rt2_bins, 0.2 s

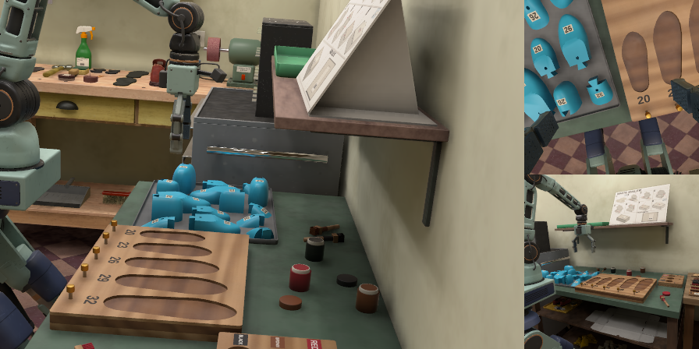R 429 -52 225, 0 0 -100, 0 -100 0, 138. Base. Camera 593 -1533 573, 2 97 -26, 100 0 8

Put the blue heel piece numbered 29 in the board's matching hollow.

0 132 135 126 129 126 137 0 128 128 128
